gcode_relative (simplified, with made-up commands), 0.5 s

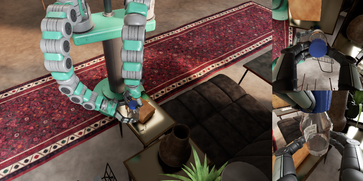R 656 -75 626, 46 83 -31, 87 -49 0, 61, tips 0 -40 145, 12 38 147, -12 38 147. L 659 -68 716, 0 0 -100, 91 42 0, 37, tips 0 29 145, 12 -25 146, -12 -26 146. Camera 1225 -258 1511, -62 23 -75, 34 94 0

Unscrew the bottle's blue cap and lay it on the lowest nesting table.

T1 G91 G1 X0.0 Y0.0 Z0.0 A0.0 B0.0 C0.0 S46.7
T2 G91 G1 X-0.4 Y-2.1 Z0.5 A-0.2 B0.5 C51.1 S22.1
